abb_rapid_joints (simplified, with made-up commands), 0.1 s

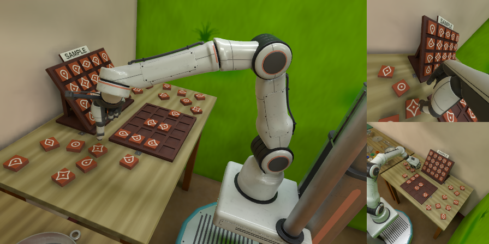R joints -23 16 96 -62 69 78, 673 126 75, 10 4 -99, 62 -79 3, 35, tips 22 28 176, 21 106 178, 9 62 105, -14 57 94, -31 57 83. Torso joints 327. Base. Camera 229 711 602, 19 -82 -55, -94 -31 14
MoveAbsJ [-23.0,15.9,96.0,-61.7,69.3,77.6], v10, fine, tool0;
g_MoveTo 34.9;
Set_thumb [21.8,27.6,176.2];
Set_index [21.1,105.9,178.0];
Set_middle [9.0,61.8,105.0];
Set_ring [-14.2,57.3,93.5];
Set_little [-30.7,56.6,83.1];
Set_torso [326.6];
Set_base [0.0,0.0,0.0];

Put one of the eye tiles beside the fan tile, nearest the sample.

MoveAbsJ [-24.0,21.7,87.8,-58.8,66.7,68.9], v400, fine, tool0;
g_MoveTo 35.1;
Set_thumb [21.7,27.5,176.2];
Set_index [21.0,105.6,177.9];
Set_middle [8.9,61.9,104.3];
Set_ring [-14.2,57.3,93.6];
Set_little [-30.1,55.6,84.3];
